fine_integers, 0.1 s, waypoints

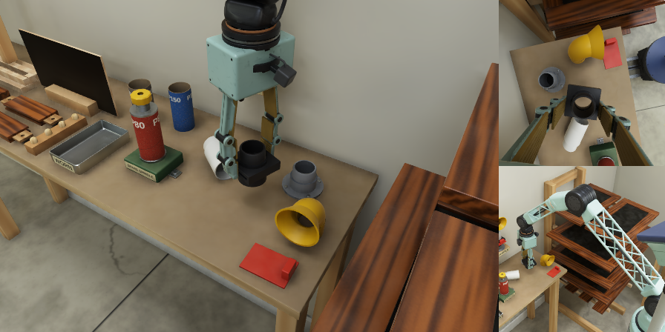R 930 53 928, 0 1 -100, -94 34 0, 75. Camera 432 -264 1409, 64 41 -65, 54 -84 0
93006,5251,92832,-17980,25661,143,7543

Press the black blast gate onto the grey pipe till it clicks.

99059,608,93808,-20939,23310,-27,6625
